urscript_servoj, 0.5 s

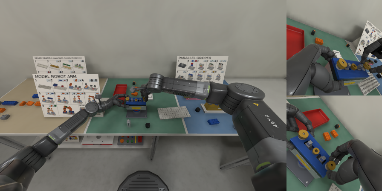R joints 81 23 -90 95 49 -67 62, 526 -11 993, 0 0 -100, 96 29 0, 20, tips 16 27 125, 25 63 126, 7 61 126, -10 40 66, -22 39 60. L joints 31 41 -44 87 110 -25 13, 528 104 954, -1 -94 -34, -100 1 0, 53, tips 15 -13 124, 24 -81 125, 6 -81 125, -10 -42 56, -22 -42 51. Torso joints 376. Base. Head 0 45. Camera 75 0 1471, 70 0 -71, 0 -100 0
servoj([1.4146, 0.4096, -1.5741, 1.6566, 0.8566, -1.1731, 1.0842]) # right
rq_move(203) # right
set_thumb([0.016, 0.027, 0.125]) # right
set_index([0.025, 0.063, 0.126]) # right
set_middle([0.007, 0.061, 0.126]) # right
set_ring([-0.010, 0.040, 0.066]) # right
set_little([-0.022, 0.039, 0.060]) # right
servoj([0.5326, 0.7130, -0.7758, 1.5097, 1.9156, -0.4322, 0.2283]) # left
rq_move(114) # left
set_thumb([0.015, -0.013, 0.124]) # left
set_index([0.024, -0.081, 0.125]) # left
set_middle([0.006, -0.081, 0.125]) # left
set_ring([-0.010, -0.042, 0.056]) # left
set_little([-0.022, -0.042, 0.051]) # left
set_torso([0.376])
set_base([0.000, 0.000, 0.0000])
set_head([0.0009, 0.7844])

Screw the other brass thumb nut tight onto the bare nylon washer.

servoj([1.3812, 0.1334, -1.5326, 1.4413, 0.7659, -1.7764, 1.8801]) # right
rq_move(250) # right
set_thumb([0.017, 0.041, 0.121]) # right
set_index([0.023, 0.052, 0.123]) # right
set_middle([0.006, 0.055, 0.123]) # right
set_ring([-0.010, 0.040, 0.061]) # right
set_little([-0.020, 0.039, 0.055]) # right
servoj([0.5317, 0.7125, -0.7751, 1.5089, 1.9161, -0.4313, 0.2274]) # left
rq_move(154) # left
set_thumb([0.016, -0.028, 0.122]) # left
set_index([0.023, -0.074, 0.124]) # left
set_middle([0.006, -0.074, 0.124]) # left
set_ring([-0.010, -0.042, 0.057]) # left
set_little([-0.021, -0.041, 0.052]) # left
set_base([0.000, 0.000, -0.0001])
set_head([-0.0004, 0.7844])
